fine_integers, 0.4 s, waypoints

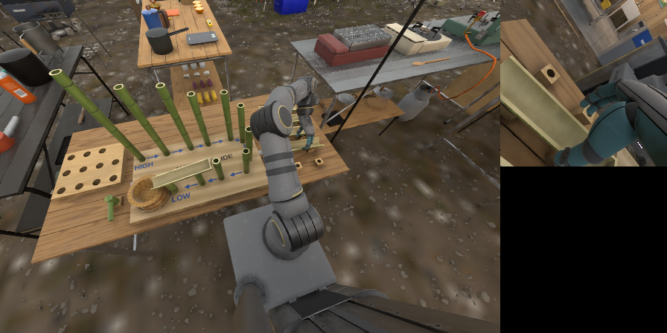R 389 -215 90, 0 14 -99, -100 0 0, 63, tips 12 2 104, 18 77 106, 3 77 106. Base. Head -17 59. Camera 5 138 653, 50 -15 -86, -29 -96 0
38870,-21530,9042,-21495,21482,1510,6276,1220,170,10437,1775,7710,10551,314,7703,10569,0,0,0,-2987,10261

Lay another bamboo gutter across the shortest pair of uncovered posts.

38870,-21530,6042,-21511,21464,1446,6286,1223,152,10438,1771,7729,10549,318,7722,10570,-7,-4,0,-2964,10266
